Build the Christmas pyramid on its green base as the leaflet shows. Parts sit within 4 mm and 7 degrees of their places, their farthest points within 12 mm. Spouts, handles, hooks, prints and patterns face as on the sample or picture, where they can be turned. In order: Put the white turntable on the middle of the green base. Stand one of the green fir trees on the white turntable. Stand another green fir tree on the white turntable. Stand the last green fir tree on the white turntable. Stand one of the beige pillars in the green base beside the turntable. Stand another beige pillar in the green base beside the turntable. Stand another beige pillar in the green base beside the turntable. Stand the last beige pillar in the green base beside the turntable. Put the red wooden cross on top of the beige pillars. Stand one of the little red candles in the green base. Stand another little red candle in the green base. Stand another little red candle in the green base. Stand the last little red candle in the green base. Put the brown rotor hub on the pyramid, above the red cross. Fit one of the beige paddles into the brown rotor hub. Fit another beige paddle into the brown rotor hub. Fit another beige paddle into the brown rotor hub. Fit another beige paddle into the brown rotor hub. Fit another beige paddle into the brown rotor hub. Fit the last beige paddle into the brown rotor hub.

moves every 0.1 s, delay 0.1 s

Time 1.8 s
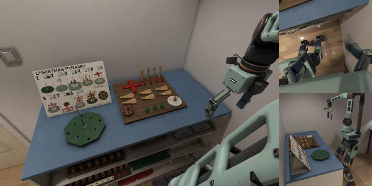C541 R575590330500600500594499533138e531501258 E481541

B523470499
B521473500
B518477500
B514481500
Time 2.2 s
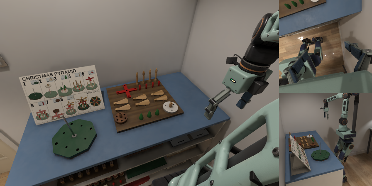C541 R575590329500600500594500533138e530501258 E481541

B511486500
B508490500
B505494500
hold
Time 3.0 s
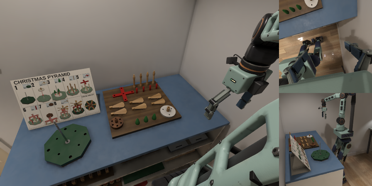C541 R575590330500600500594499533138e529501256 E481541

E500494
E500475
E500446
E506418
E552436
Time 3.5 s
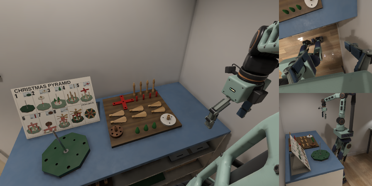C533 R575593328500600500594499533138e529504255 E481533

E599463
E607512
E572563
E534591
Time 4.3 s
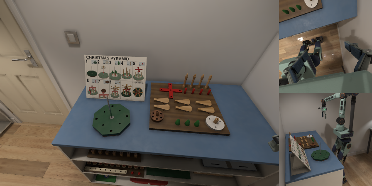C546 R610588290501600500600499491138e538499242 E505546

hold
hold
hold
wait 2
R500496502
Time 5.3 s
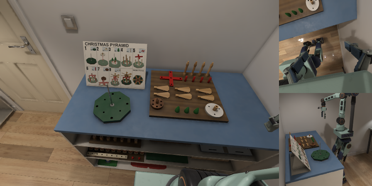C548 R610587296501600504600500491138e539498245 E505548

R499526538508500499460
R499530541508501499460
R500532543509501499460
R499533543509500499460
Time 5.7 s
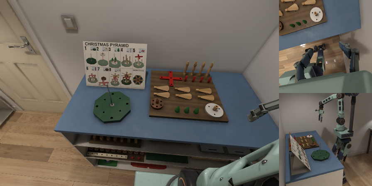C548 R609600314501599515600500491092e540498259 E505548

R499532541509500499460
R500533543509500499460
R500533544509500498469
R500532542509501498500
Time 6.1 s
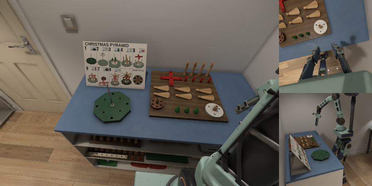C548 R609614333502596527600500491034e543501276 E505548

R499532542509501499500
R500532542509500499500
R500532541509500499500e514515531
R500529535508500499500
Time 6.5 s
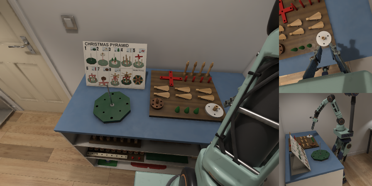C548 R608628351503592539600500491032e548507291 E505548

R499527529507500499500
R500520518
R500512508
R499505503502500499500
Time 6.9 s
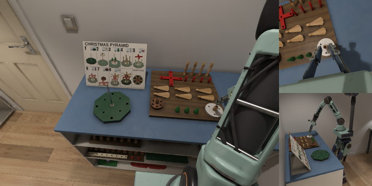C548 R608638360504590544600500491032e553512298 E505548

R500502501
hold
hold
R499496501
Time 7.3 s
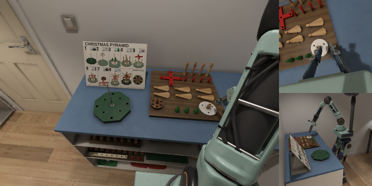C548 R608638360504589545600500491032e554512298 E505548

R498492501500499500500
R495492502500496500500
R492495504500493501500
R488501507500490501500
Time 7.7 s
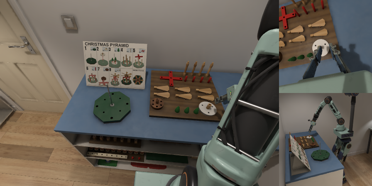C548 R606635361501589545600500497032e553511297 E505548

R485507508501488500500
R485511507501488500500
R487513506500490500500
R492512504500493500500
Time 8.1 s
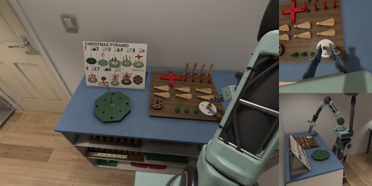C548 R600639364494589545599500514032e555513300 E505548

R496510502
hold
R499502500
hold
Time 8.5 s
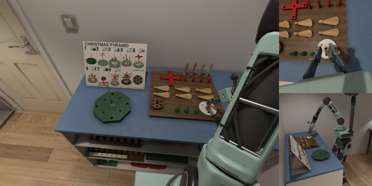C548 R599642365492589545599500517032e556514301 E505548

hold
R501502500
R501506500500499500500
R500512500
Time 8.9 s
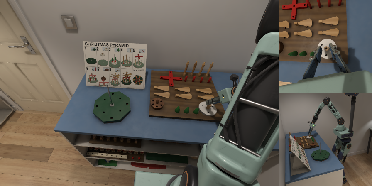C548 R599643365492589545599500517032e557515302 E505548

R500516500e505509510
R500517500
R500515500
R500511499
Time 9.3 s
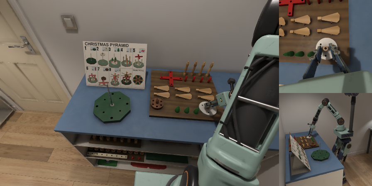C548 R599650365492589545598500517032e560519305 E505548

R499507499
hold
hold
hold
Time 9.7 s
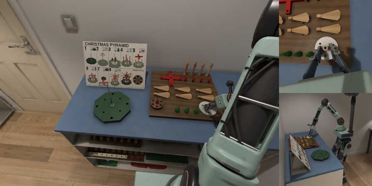C548 R599652365492589546598500517032e560519306 E505548

R501500500500500500468
hold
R500500500
hold
hold
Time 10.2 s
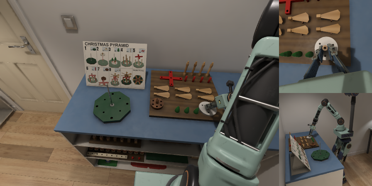C548 R599652365492589546598500517019e561519306 E505548

hold
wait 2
R500494500
R500486500
R499474500
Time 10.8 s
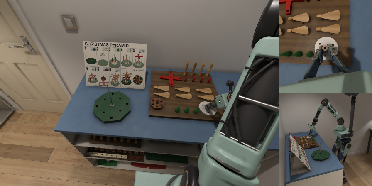C548 R599650365492589546598500517019e559518305 E505548

R495464501500499500500
R483457502500495500500
R470456503500492500500
R455462503500488501500
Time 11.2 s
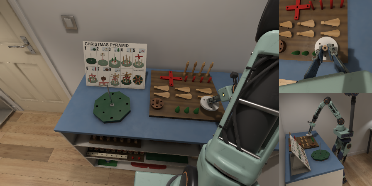C548 R594634365490589545598500522019e550509294 E505548

R445472503500485501500
R440480505500484501500
R438485504500483500500
R438487504500483500500
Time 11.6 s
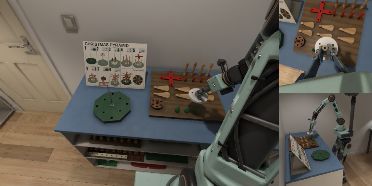C548 R570622366481589542591500542019e541503284 E505548

R437487504500483501500
R438487504500483501500
R438488504500483501500
R438487504500483501500
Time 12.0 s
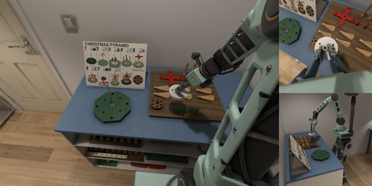C548 R542617368471589535577499564019e536501279 E505548

R438487504500483501500
R437487504500483501500
R438487504500484500500
R438488504500484500500e486502506
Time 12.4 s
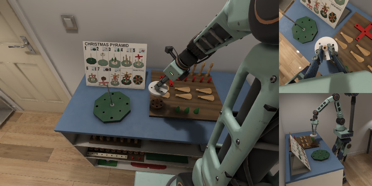C548 R515611369463589526558500582019e532501278 E505548

R438488503500483501500e485503509
R437487504500483501500
R437487504500483501500
R439488504501484501500
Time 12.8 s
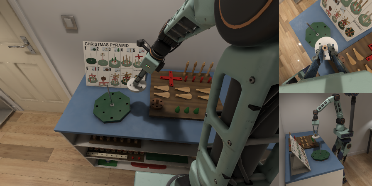C548 R487606371458589516536500593019e525503284 E505548

R441489503501485501500
R447491502500486501500
R458495502500489501500
R473500502500493501500
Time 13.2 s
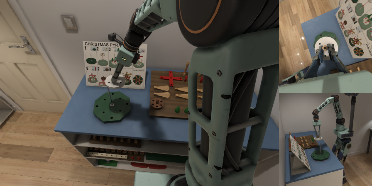C548 R463602372456589506514500599019e518507291 E505548

R486504501500496501500
R494504501
hold
hold
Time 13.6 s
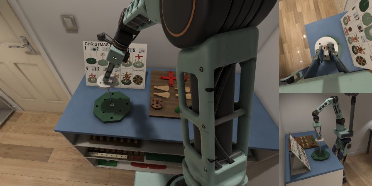C548 R457603372454589503508500600019e517508293 E505548

hold
hold
R500501499
R499502499501499500500
R499503498
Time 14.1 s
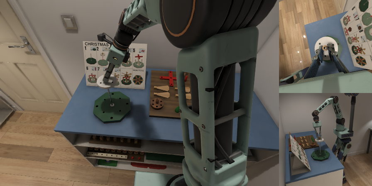C548 R457603372454589504508500600019e517508293 E505548

R499504498
R499505498
R499505499500499499500
R499505499
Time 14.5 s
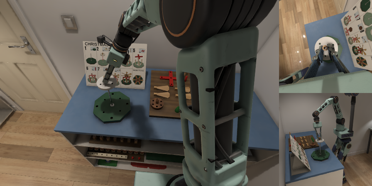C548 R456605371455589504507500600019e517508293 E505548

R499505500
R500505500
R501504500
R500503500
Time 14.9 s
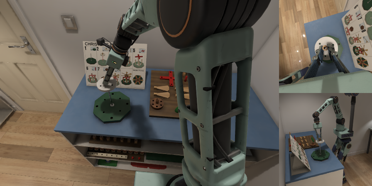C548 R456607371455589504507499600019e516509294 E505548

R500502500
hold
hold
hold
R500505500
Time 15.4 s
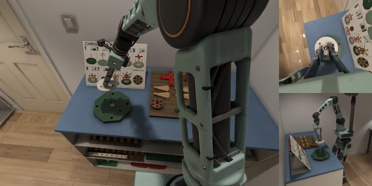C548 R456608371455589504507499600019e516509294 E505548

R500511500
R500520500
R501527499e494506509
R501531500
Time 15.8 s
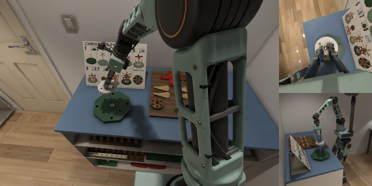C548 R456615371455589503507500600019e515511297 E505548

R501533500
R501533500
R501533499
R501533499
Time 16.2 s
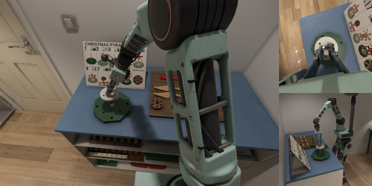C548 R456629371454589503507500600019e514515304 E505548

R501533499
R501532499
R501530499
R501522499
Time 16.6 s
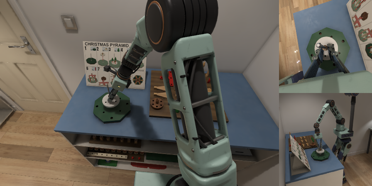C548 R456643371454589504507499600019e513521311 E505548

R502514499e495507506
R502508499
R501506499
hold
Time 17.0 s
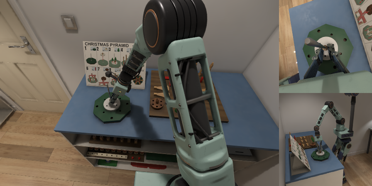C548 R456649371454589504507499600019e512524314 E505548

hold
hold
R502500499500500499513
hold
hold
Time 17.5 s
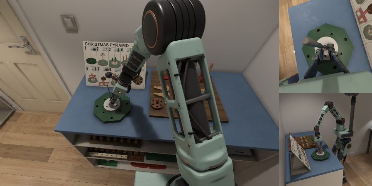C548 R456650371455589504507499600024e512524314 E505548

hold
hold
hold
hold
R503496500
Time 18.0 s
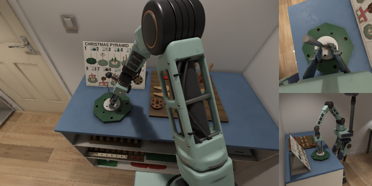C548 R456650371455589504507499600032e512524313 E505548

R508492500
R517486499
R525481498
R535478497499502499500
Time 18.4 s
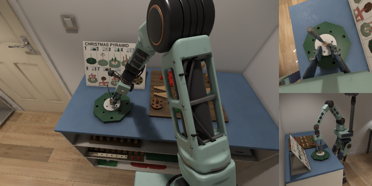C548 R463644371455589504507499600032e516519310 E505548

R543480497498504497507
R549486496497506494500
R551492495497507492500
R550497495497508491500
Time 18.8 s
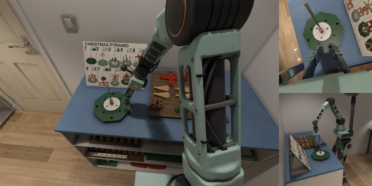C548 R483638369462593505515501599039e521513303 E505548

R552500496496510490500
R552502496496510490500e498497494
R552502496496510490500
R551501495496509490500
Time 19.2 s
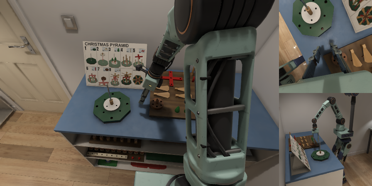C548 R506638367476597505530503595039e522511300 E505548

R552501495496510489500
R552501495496510489500
R551501495496509490500
R551502495496509490500
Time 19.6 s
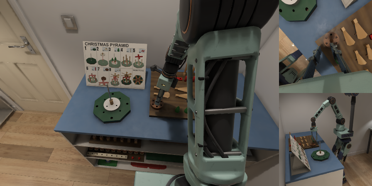C548 R529638365491600501544503590039e524511300 E505548

R551502496496510489500
R544503497497509491500e496506508
R536505497498507493500
R524507497498504495500
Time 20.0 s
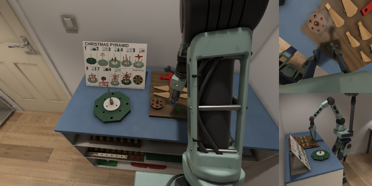C548 R549640363504600497556501583039e523513303 E505548

R512507499499502496500
R504505500
hold
hold
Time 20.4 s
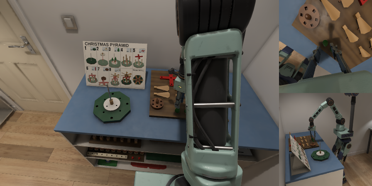C548 R552642363507600496558499582039e523514305 E505548

R500502500
R500506500
R499511500
R499516500
R499520500
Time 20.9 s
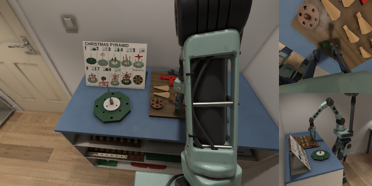C548 R552645363507600496558499582039e523516308 E505548

R500520500
R500518500
R500514500
R500510500
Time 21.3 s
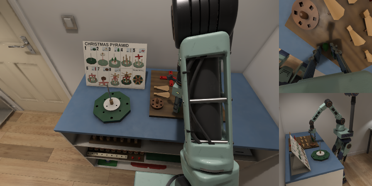C548 R551653363507600496558500582039e523520312 E505548

R500506500
R500503500
hold
hold
